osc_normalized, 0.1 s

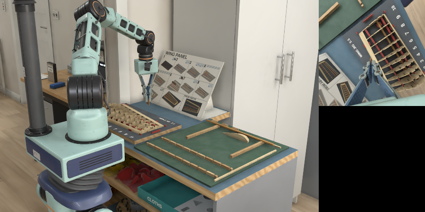R 535 314 125, 3 0 -100, -94 33 -3, 2. Base. Camera -592 -1081 701, 62 72 -33, 76 -65 -1

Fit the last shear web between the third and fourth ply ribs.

[-0.082, 0.117, 0.000, -0.002, 0.015, -0.044, 1.00, 0.000, 0.000, 0.000]
